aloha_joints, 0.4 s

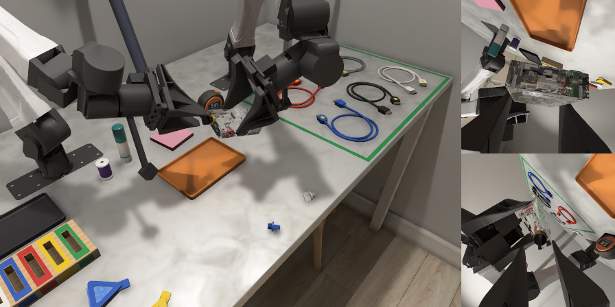R joints 21 -30 153 -7 40 -79, 319 -90 152, 26 93 -27, -56 -8 -82, 36. L joints 30 29 79 61 27 -62, 350 -24 129, -38 -81 -44, 92 -30 -25, 60. Camera 738 -427 513, -54 54 -64, 72 69 -2
[0.527, 0.510, 1.383, 1.067, 0.464, -1.088, 0.79, 0.364, -0.532, 2.671, -0.130, 0.690, -1.377, 0.48]

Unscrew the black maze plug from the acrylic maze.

[0.527, 0.510, 1.383, 1.067, 0.464, -1.087, 0.66, 0.326, -0.445, 2.542, -0.067, 0.640, -0.721, 0.48]
